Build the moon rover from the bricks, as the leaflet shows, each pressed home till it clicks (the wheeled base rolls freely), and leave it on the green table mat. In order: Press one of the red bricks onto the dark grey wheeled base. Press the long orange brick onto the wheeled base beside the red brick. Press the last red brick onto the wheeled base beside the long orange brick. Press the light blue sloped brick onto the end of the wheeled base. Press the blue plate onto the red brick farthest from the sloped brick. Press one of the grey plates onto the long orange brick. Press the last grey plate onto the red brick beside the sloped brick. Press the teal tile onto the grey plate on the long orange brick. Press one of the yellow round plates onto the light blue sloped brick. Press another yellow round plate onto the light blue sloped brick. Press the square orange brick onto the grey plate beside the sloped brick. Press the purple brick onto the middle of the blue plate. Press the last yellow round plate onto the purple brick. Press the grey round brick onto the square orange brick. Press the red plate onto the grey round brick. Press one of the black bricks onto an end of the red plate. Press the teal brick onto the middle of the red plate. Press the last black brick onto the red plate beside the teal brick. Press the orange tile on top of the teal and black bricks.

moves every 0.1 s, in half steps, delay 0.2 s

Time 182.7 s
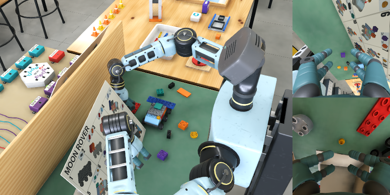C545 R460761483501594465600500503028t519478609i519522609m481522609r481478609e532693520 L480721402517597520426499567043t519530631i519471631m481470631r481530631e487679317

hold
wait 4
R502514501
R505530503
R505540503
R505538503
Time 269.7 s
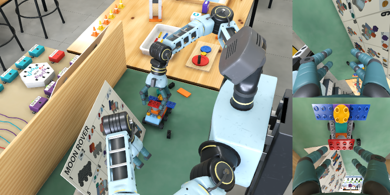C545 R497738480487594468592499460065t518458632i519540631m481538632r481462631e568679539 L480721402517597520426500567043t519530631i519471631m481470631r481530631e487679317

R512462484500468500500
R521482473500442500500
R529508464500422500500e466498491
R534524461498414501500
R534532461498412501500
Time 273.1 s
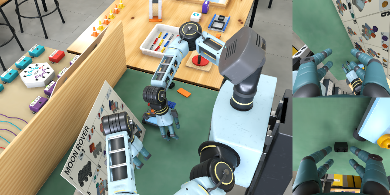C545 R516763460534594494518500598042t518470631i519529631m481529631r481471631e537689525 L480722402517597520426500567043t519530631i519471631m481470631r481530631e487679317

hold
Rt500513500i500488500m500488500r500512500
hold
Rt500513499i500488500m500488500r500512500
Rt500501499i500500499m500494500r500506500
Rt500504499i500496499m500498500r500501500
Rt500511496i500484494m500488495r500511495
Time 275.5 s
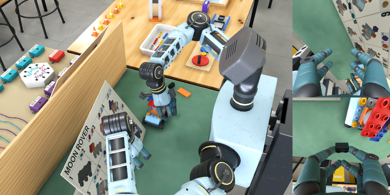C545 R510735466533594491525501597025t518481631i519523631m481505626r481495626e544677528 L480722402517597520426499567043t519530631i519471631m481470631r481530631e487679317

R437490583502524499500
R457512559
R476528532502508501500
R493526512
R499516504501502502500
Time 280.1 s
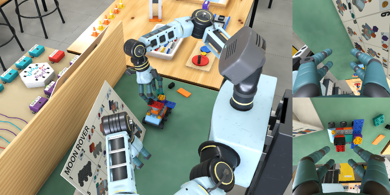C545 R498728487530594484549499587057t518464631i519537631m481530630r481470630e551677532 L480722402517597520426499567043t519530631i519471631m481470631r481530631e487679317

R531540612500588500500m500502500r500498500e606528540
R531542612500590500500e601528531
R528544609500586500500e594528522
R523556591501572502500
R518568570501556502500
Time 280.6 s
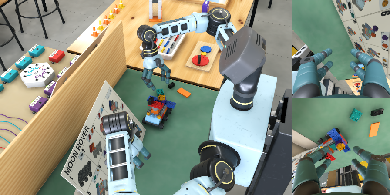C545 R502733506517594470587499549056t518464631i519536631m481535631r481465631e568682539 L480721402517597520426500567043t519530631i519471631m481470631r481530631e487679317

R512578542502534501500
R508580521502516499500
R504572505
R502558499
R501536498
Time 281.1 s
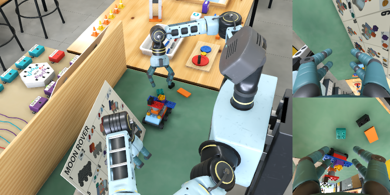C545 R506749520505594466599499512056t518464631i519536631m481536631r481464631e579689541 L480721402517597520426500567043t519530631i519471631m481470631r481530631e487679317

hold
hold
hold
hold
hold
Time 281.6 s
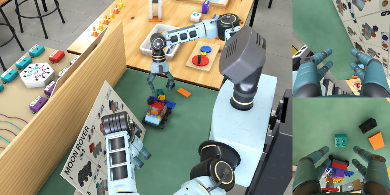C545 R506755520505594466599499512056t518464631i519536631m481536631r481464631e578690541 L480721402517597520426500567043t519530631i519471631m481470631r481530631e487679317

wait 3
R501514498t500505500i500495500m500495500r500505500
R499530498
R499540498t500505500m500495500r500505500
R500536500499502502500i500496500m500496500r500504500
R502524499t500509498i500486498m500486497r500514497
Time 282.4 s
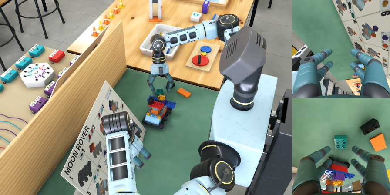C545 R505759520505594466599499513048t518468631i519532631m481532631r481468631e577691541 L480721402517597520426500567043t519530631i519471631m481470631r481530631e487679317

Rt500504499i500495499m500495499r500505499
Rt500499500i500501500m500502500r500499500
Rt500496501r500494501
Ri500504501
hold
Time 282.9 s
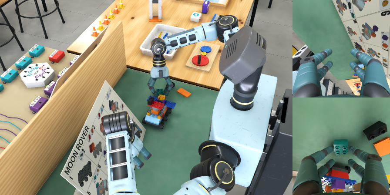C545 R505762520504594465599500512040t518471631i519528630m481528630r481473631e578692541 L480721402517597520426500567043t519530631i519471631m481470631r481530631e487679317

Rt500512500i500489500m500489500r500511500
Ri500489500
Rt500512500i500488500m500488500r500512500
Rt500503499i500494499m500495499r500505499
Rt500512494i500480492m500484493r500516493
Rt500521490i500468484m500474486r500526486
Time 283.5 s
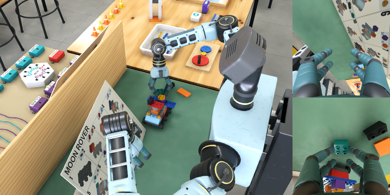C545 R505762520504594466599500512027t518479632i519523632m481518631r481482631e578692541 L480721402517597520426500567043t519530631i519471631m481470631r481530631e487679317

Rt500523489i500465481m500473484r500527484
Rt500525489i500463480m500481489r500519489
hold
hold
R502474499t500524490
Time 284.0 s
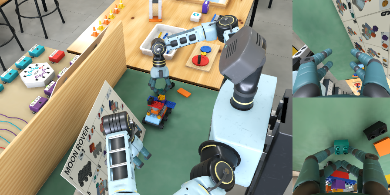C545 R505762520504594466599500512025t518480630i519521631m481505625r481495625e578692541 L480721402517597520426500567043t519530631i519471631m481470631r481530631e487679317

R502448499
R501418496500498500500e504478499
R500404487500492500500e499472498
R497402463500472500500e478468496
R495406435499452498500
R493416406499430498500
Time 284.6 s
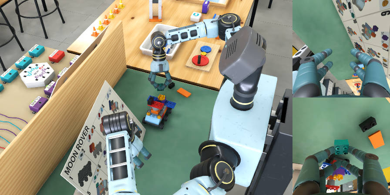C545 R505752520504594466599501513025t518480630i519521631m481505625r481495625e579689541 L480721402517597520426500567043t519530631i519471631m481470631r481530631e487679317

R492424388499416498500
R492430379500410500500
R493434377500408500500
R492440379500408500500e398458457
R492454388499414498500e402462452
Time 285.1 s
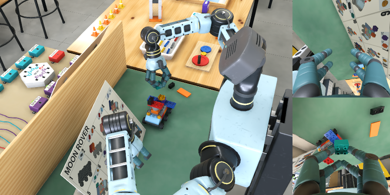C545 R504733499521594473578500562025t518480630i519521631m481505625r481495625e563680537 L480722402517597519426500567043t519530631i519471631m481470631r481530631e487679317

R493486419498438499500e429478463
R497516453498466499500
R501526483
R504518499498496501500
hold
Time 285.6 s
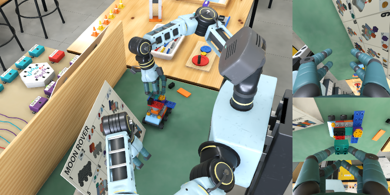C545 R502728482532594486541499591025t518480630i519521631m481505625r481495625e549676531 L480722402517597520426500567043t519530631i519471631m481470631r481530631e487679317

hold
hold
hold
R502500499
hold
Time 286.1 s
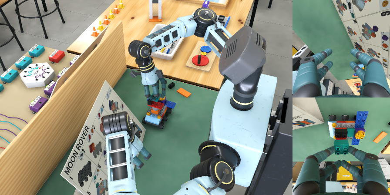C545 R502729482532594486540500592025t518480630i519521631m481505625r481495625e549677531 L480721402517597520426500567043t519530631i519471631m481470631r481530631e487679317

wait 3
R506504498504500499500
R507510496506500498500
R507518496506500498500
R504524499t500523491i500463479
R502524499
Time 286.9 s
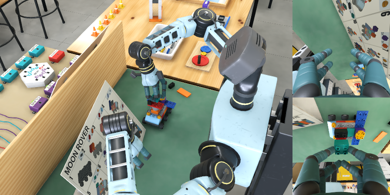C545 R503731481532594488540498592025t518480630i519521631m481505625r481495625e549677531 L480722402517597520426500567043t519530631i519471631m481470631r481530631e487679317

R501522502
R500516500
R500512500
R502508499
R502506499
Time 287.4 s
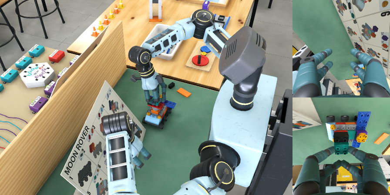C545 R502735481533594488540497591025t518480630i519521631m481505625r481495625e548678531 L480722402517597520426500567043t519530631i519471631m481470631r481530631e487679317

R502506501
R502508501
R502510501
R502512499
R504514499
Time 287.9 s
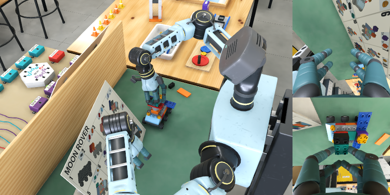C545 R502736481532594489540497591025t518480630i519521631m481505625r481495625e548679531 L480721402517597520426499567043t519530631i519471631m481470631r481530631e487679317

R504516501
hold
hold
R502506501
R502500501
